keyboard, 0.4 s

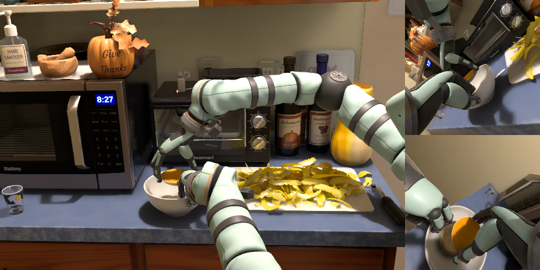R -78 451 936, 5 100 -1, -100 5 -3, 70, tips 11 -5 104, 18 78 105, 3 77 105. L -47 483 871, -19 90 40, 38 44 -81, 1, tips 13 -36 104, 17 -49 105, 3 -50 106. Camera 541, -1 35 94, 100 4 0

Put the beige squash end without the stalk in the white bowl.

R> a3 f40 s2 q1 x15 thumb 1 0 -1 L> x1
